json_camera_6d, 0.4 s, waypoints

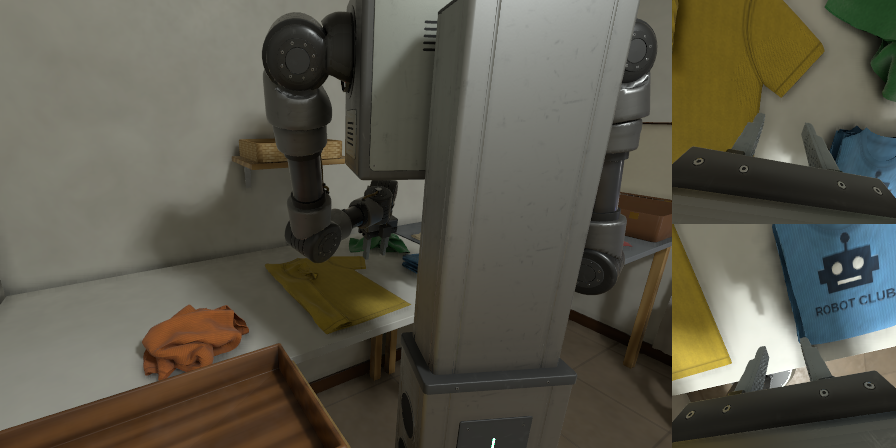R 283 121 969, -4 88 48, 87 -20 44, 45. L 120 90 1090, -7 89 45, 87 -16 46, 53. Base. Camera 1234, 0 -96 -29
{"right": {"position": [0.283, 0.121, 0.969], "rotation": [-0.484, -0.435, 0.759, 0.874, -0.198, 0.444], "gripper": 0.045}, "left": {"position": [0.120, 0.090, 1.090], "rotation": [-0.485, -0.429, 0.762, 0.871, -0.165, 0.462], "gripper": 0.053}, "base": [0.000, 0.000, 0.000]}

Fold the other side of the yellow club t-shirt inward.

{"right": {"position": [0.188, 0.170, 0.920], "rotation": [-0.486, -0.296, 0.822, 0.874, -0.140, 0.466], "gripper": 0.045}, "left": {"position": [0.077, 0.086, 1.188], "rotation": [-0.489, -0.394, 0.778, 0.869, -0.146, 0.472], "gripper": 0.053}, "base": [0.000, 0.000, 0.000]}
